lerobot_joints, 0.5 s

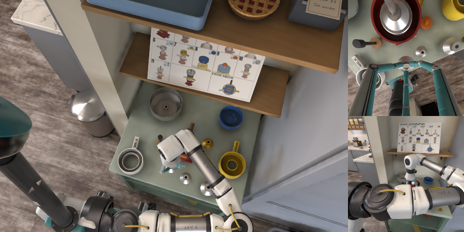R joints 113 82 -90 131 -82 97 19, 371 -293 131, 1 0 -100, -86 -51 -1, 18, tips 0 -15 199, 14 8 199, -13 8 199. Torso joints 192. Base. Camera 84 -379 1474, 37 9 -93, 23 -97 0
{"j1.pos": 113.4, "j2.pos": 82.4, "j3.pos": -89.9, "j4.pos": 131.4, "j5.pos": -81.8, "j6.pos": 97.2, "j7.pos": 19.1, "grip.pos": 11, "thumb_x.pos": 0.0, "thumb_y.pos": -14.6, "thumb_z.pos": 198.5, "index_x.pos": 14.4, "index_y.pos": 8.1, "index_z.pos": 199.1, "middle_x.pos": -13.4, "middle_y.pos": 8.2, "middle_z.pos": 199.4, "t1.pos": 192.3, "forward.pos": 0.0, "left.pos": 0.0, "turn_left.pos": 0.0}

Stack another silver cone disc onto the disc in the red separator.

{"j1.pos": 119.9, "j2.pos": 73.0, "j3.pos": -82.8, "j4.pos": 112.5, "j5.pos": -75.5, "j6.pos": 110.4, "j7.pos": 12.4, "grip.pos": 2, "thumb_x.pos": 0.0, "thumb_y.pos": -0.5, "thumb_z.pos": 193.2, "index_x.pos": -6.6, "index_y.pos": -1.9, "index_z.pos": 190.1, "middle_x.pos": 8.0, "middle_y.pos": -4.7, "middle_z.pos": 190.8, "t1.pos": 192.3, "forward.pos": 0.0, "left.pos": -0.1, "turn_left.pos": 0.0}
